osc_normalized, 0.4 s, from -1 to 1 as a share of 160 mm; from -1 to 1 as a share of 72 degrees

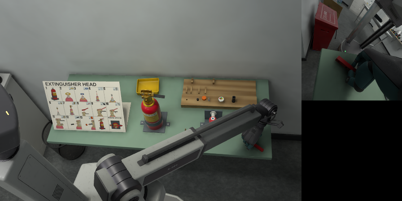R 523 -433 -1, 4 -2 -100, -90 44 -5, 0, tips 18 34 104, 19 59 104, 6 36 87, -9 31 78, -18 32 70. Base. Camera -233 -380 1557, 48 28 -83, 29 -94 -15

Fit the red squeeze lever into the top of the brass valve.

[0.001, 0.003, 0.024, 0.000, 0.000, 0.000, 1.00, 0.007, 0.083, -0.031, 0.015, -0.073, -0.041, 0.001, -0.022, -0.039, 0.001, -0.010, -0.031, 0.011, -0.013, -0.038, 0.000, 0.000, 0.000]
